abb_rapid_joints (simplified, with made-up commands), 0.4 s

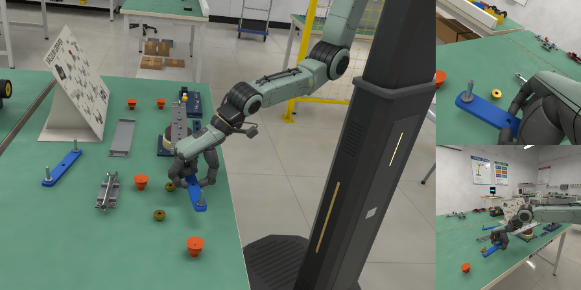R joints -96 4 82 -10 -47 33, 21 547 855, -16 9 -98, 32 95 4, 13, tips 23 33 129, 23 77 131, 8 54 76, -14 52 68. Torso joints 823. Base. Camera -645 1004 1432, 69 -54 -48, -56 -82 11
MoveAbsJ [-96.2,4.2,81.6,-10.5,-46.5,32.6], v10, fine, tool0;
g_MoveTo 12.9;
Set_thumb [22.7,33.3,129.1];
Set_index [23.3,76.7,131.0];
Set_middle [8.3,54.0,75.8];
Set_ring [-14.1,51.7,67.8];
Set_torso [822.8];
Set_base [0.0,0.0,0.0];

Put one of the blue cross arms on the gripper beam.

MoveAbsJ [-87.3,4.1,87.3,11.5,-52.7,-0.7], v300, fine, tool0;
g_MoveTo 0.0;
Set_thumb [23.6,46.3,123.1];
Set_index [26.5,61.3,123.6];
Set_middle [8.3,54.2,75.9];
Set_ring [-14.2,51.2,67.7];
